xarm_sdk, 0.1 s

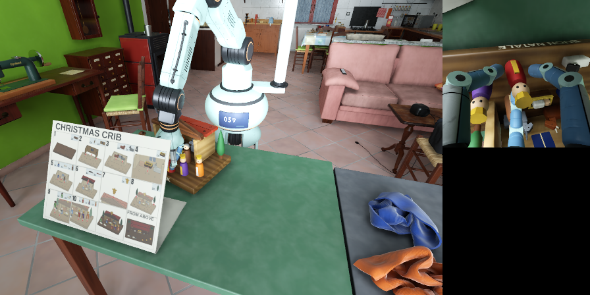R 453 -198 75, -11 -15 -98, -84 -51 17, 41, tips 0 -28 147, 24 14 147, -25 14 147. Base. Camera 1088 76 559, -84 -11 -54, -14 99 0
arm.set_servo_cartesian([452.8, -198.3, 75.4, 170.2, -3.8, -58.1])
arm.set_gripper_position(243)
arm.move_thumb(0.0, -28.3, 146.6)
arm.move_index(24.1, 14.1, 146.5)
arm.move_middle(-24.9, 14.4, 146.7)
base.move(0.0, 0.0, 0.0)

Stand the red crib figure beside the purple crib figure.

arm.set_servo_cartesian([453.1, -198.4, 102.4, 170.2, -3.8, -58.1])
arm.set_gripper_position(357)
arm.move_thumb(0.0, -37.7, 146.6)
arm.move_index(32.9, 19.0, 146.5)
arm.move_middle(-32.7, 19.3, 146.7)
base.move(0.0, -0.1, 0.0)
